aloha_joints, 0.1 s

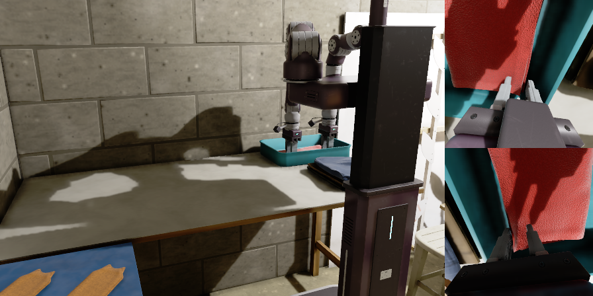R joints 1 77 11 88 -1 4 90, 433 -196 847, 0 0 -100, 100 -1 0, 33. L joints -26 73 25 67 0 15 -64, 426 8 844, -1 0 -100, -100 0 1, 33. Torso joints 909. Base. Camera -1043 874 1342, 91 -32 -27, -34 -94 -2
[-0.458, 1.277, 0.436, 1.168, 0.005, 0.267, -1.118, 0.35, 0.016, 1.342, 0.195, 1.529, -0.018, 0.069, 1.579, 0.35, 0.909, 0.000, 0.000, 0.000]

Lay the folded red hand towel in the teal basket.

[-0.459, 1.211, 0.446, 1.218, 0.006, 0.274, -1.119, 0.35, 0.019, 1.279, 0.202, 1.581, -0.019, 0.074, 1.576, 0.35, 0.909, 0.000, 0.000, 0.000]
